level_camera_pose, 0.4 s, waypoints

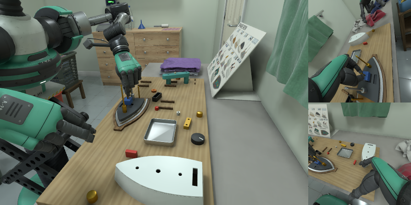R -192 210 292, -4 80 59, 96 20 -19, 96, tips 15 -9 124, 23 102 126, 7 103 125, -10 40 66, -21 39 60. L -105 265 570, 5 100 -6, -42 8 90, 0, tips 15 -39 124, 16 -54 125, 6 -45 63, -10 -43 56, -22 -42 51. Base. Camera 364, -2 48 88, 100 4 0
R452553323496580559596520481096t500500500i500500500m500500500r500500500l500500500 L474566392505600494458508590000t500500500i500500500m500500500r500500500l500500500 B500500500

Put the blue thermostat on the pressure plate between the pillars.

Ri500502500 L474567393504600494458507591000t500494498i501506498m500500501r499501500l501500501
